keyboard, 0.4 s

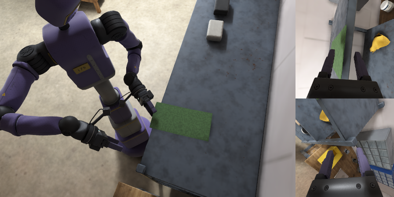R -186 701 150, 74 64 -23, 45 -71 -54, 48. L -62 789 305, 53 19 -83, -23 97 7, 41. Camera 2189, -10 90 42, 99 11 0

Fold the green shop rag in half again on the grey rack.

R> a1 w1 L> d2 r2 s3 x40
